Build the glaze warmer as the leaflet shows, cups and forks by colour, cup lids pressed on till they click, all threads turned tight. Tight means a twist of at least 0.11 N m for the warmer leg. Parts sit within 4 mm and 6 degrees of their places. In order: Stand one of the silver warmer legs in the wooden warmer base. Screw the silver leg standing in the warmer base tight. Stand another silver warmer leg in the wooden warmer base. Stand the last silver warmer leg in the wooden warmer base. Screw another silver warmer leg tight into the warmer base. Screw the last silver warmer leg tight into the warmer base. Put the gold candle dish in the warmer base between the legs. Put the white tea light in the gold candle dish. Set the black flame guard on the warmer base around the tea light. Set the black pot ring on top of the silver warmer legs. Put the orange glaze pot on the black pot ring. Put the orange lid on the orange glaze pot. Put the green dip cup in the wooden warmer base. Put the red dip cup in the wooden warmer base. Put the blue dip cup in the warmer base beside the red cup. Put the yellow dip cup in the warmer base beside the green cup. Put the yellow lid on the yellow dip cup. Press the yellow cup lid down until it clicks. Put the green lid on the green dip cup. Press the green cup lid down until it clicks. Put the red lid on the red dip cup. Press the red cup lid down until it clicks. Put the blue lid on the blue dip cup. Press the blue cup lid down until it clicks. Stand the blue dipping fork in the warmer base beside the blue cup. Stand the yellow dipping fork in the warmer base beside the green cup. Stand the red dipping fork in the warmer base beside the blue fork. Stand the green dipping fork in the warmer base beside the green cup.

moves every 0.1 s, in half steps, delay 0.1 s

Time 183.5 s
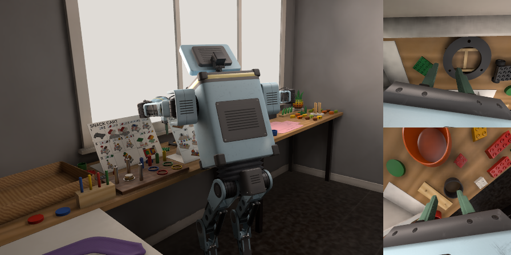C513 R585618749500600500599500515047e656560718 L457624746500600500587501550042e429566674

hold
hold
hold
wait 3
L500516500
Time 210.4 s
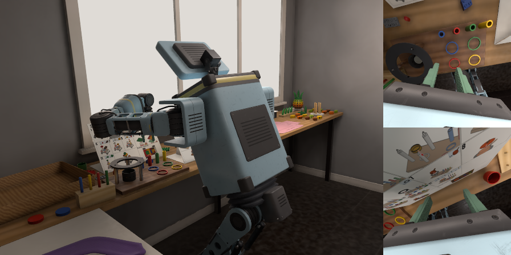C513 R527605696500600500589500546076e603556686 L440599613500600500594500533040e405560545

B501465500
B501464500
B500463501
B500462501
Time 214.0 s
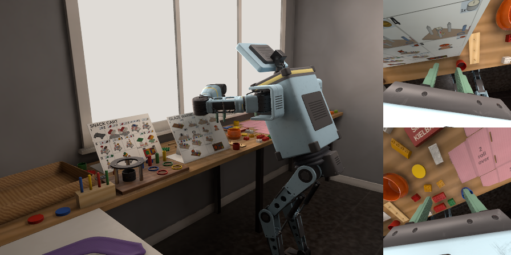C513 R631605800500600500588500547076e707556791 L545599716500600500594500534040e511560647

B500474500
B500475501
B500476501
B500478500
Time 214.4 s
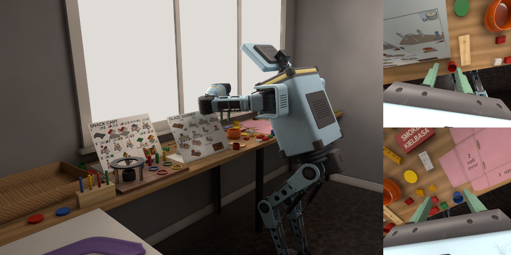C513 R639605808500600500588500547076e715556799 L553599724500600500594500534040e519560655

B500479500
B500481500
B500482500
B501484500
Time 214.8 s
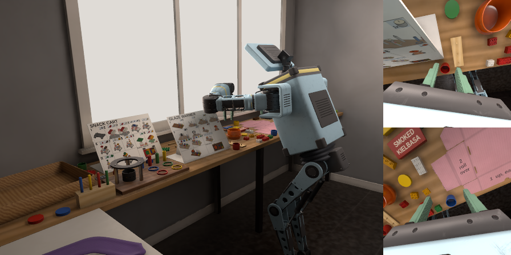C513 R646605814500600500588500547076e722556805 L560599730500600500594500534040e526560662

B501485500
B500486500
B500488500
B500489500
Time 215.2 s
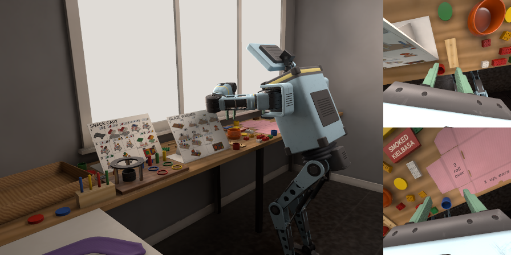C513 R650605819500600500588500547076e727556810 L564599735500600500594500534040e531560667

B500491500
B500492501
B500494501
B500496500
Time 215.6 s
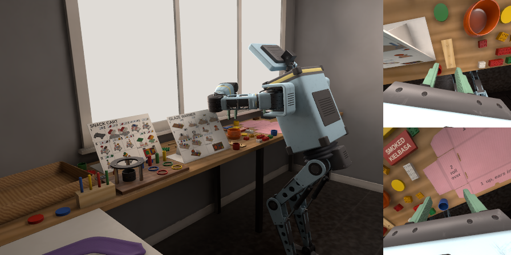C513 R653605821500600500588500547076e730556813 L567599737500600500594500534040e534560669

B500497499
hold
hold
hold
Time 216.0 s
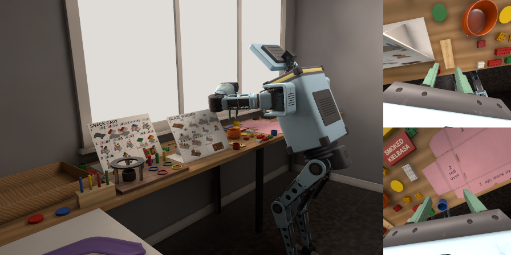C513 R654605822500600500588500547076e731556814 L568599738500600500594500534040e535560670

L503506517500500500509
L508512541500502500526
L513520569
L518526588500504500530
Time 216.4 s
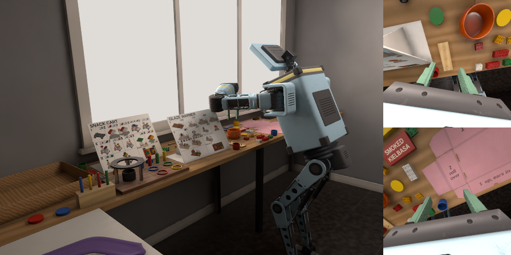C513 R654605822500600500588500547076e731556814 L569601744500600500594500533062e536560674

L519530597
L518530599501504501523
L518528596
L518528590503502500511
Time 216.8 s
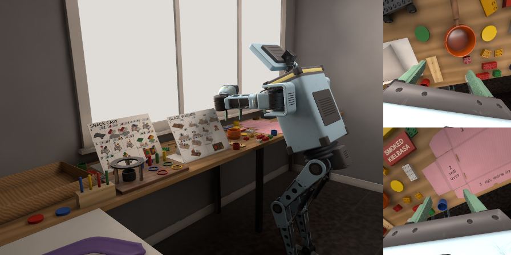C513 R654605822500600500588500547076e731556814 L572607765500600499595500531103e545562692

L513522572503502500500
L509514548e533494538
L504506524
L501502507500502500500
